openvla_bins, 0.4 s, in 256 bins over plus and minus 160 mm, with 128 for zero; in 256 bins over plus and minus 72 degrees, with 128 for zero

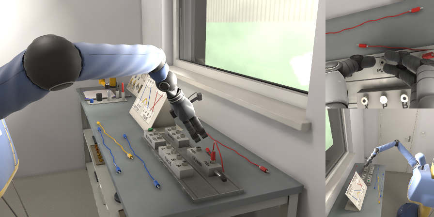R 143 100 1213, 50 74 45, 15 43 -89, 15, tips 0 -20 159, 15 18 160, -15 18 160. Base. Camera 538, -1 -96 -27

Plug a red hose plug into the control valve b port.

135 132 190 126 117 163 25 128 128 128 128 128 128 128 128 128 128 128 128
